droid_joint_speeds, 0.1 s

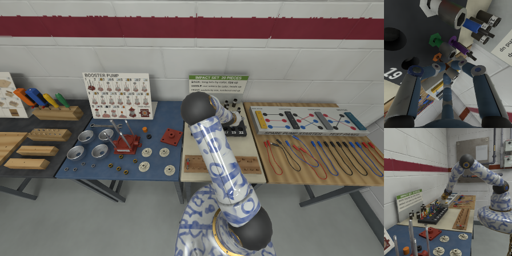R joints -37 51 -47 114 11 -10 40, 633 -112 72, 61 -45 -65, 53 -39 76, 16, tips 0 -14 145, 15 7 147, -16 7 146. Torso joints 539. Base. Camera 16 153 727, 63 2 -78, 3 -100 0

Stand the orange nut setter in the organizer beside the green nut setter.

[0.00, 0.02, 0.00, -0.01, 0.01, 0.00, 0.01, 0.99, 0.000, 0.000, 0.000, 0.000, 0.000, 0.000, 0.000, 0.000, 0.000, 0.000, 0.000, 0.000, 0.00]
